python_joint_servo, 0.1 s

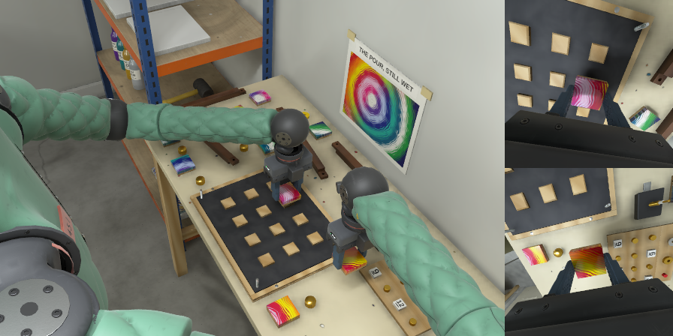R joints 80 43 -99 115 -104 79 -13, 662 -127 113, 0 0 -100, 100 -6 0, 53. L joints 38 35 -50 110 52 -105 141, 686 145 59, 0 0 -100, 100 -6 0, 53. Torso joints 781. Base. Camera 144 -590 1029, 37 61 -70, 85 -52 -1
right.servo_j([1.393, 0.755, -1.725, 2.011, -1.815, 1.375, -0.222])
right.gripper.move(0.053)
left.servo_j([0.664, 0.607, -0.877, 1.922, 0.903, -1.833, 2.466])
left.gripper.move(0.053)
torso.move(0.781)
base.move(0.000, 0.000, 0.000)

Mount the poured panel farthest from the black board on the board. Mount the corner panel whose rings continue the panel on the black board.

right.gripper.move(0.043)
left.servo_j([0.657, 0.606, -0.881, 1.910, 0.893, -1.819, 2.457])
left.gripper.move(0.043)
